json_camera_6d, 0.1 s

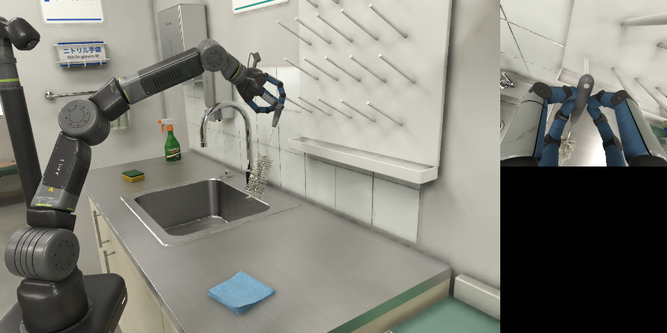R 83 -187 1161, 73 43 53, 29 51 -81, 24, tips 0 -22 144, 10 8 139, 0 18 144, -18 -12 144. Camera 518, -6 -96 -28
{"arm": {"position": [0.083, -0.187, 1.161], "rotation": [0.615, -0.747, -0.252, 0.288, 0.511, -0.810], "gripper": 0.024, "thumb": [0.000, -0.022, 0.144], "index": [0.010, 0.008, 0.139], "middle": [0.000, 0.018, 0.144], "ring": [-0.018, -0.012, 0.144]}}

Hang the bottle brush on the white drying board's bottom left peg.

{"arm": {"position": [0.091, -0.179, 1.166], "rotation": [0.669, -0.635, -0.386, 0.170, 0.636, -0.753], "gripper": 0.024, "thumb": [0.000, -0.022, 0.145], "index": [0.016, 0.000, 0.144], "middle": [0.000, 0.018, 0.144], "ring": [-0.016, 0.000, 0.144]}}
